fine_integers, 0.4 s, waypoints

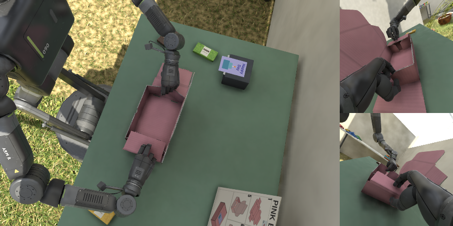R 424 -207 74, 1 62 -79, 9 78 62, 35, tips 15 24 124, 23 73 125, 7 76 124, -10 40 66, -22 39 59. L 408 80 40, -7 -32 -94, -30 91 -29, 0, tips 17 -37 106, 19 -51 108, 6 -45 63, -10 -43 56, -22 -42 50. Base. Camera 545 -383 1153, -7 32 -94, 96 29 3
42352,-20654,7409,-1366,-29467,-10225,3518,1542,2402,12367,2331,7272,12507,678,7568,12401,-1030,4009,6572,-2153,3940,5923,40759,7983,4002,4391,-29492,4718,0,1663,-3703,10602,1915,-5095,10814,631,-4533,6288,-994,-4294,5560,-2189,-4168,4989,0,0,0

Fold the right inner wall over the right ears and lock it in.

42168,-18087,7018,-1451,-30108,-7822,1867,1516,2801,12291,2331,6772,12507,649,7083,12472,-1004,4109,6245,-2067,3940,5739,40560,7874,3194,4253,-29197,4586,0,2062,-5550,9407,2369,-3354,9451,628,-4540,6288,-1005,-4304,5612,-2152,-4119,5142,28,12,7
